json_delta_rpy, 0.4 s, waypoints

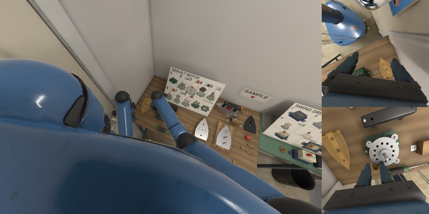R 413 200 104, 0 0 -100, -7 -100 0, 27. L 298 351 157, 1 0 -100, 61 79 0, 94. Base. Camera 88 26 903, 41 19 -89, 42 -91 0

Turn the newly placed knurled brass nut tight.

{"right": {"position": {"x": 0.0, "y": 0.2, "z": 0.4}, "rotation": {"roll": 0.0, "pitch": 0.1, "yaw": 30.0}, "grip": 0.11}, "base": {"forward": 0.0, "left": 0.1, "turn_left": 0.0}}
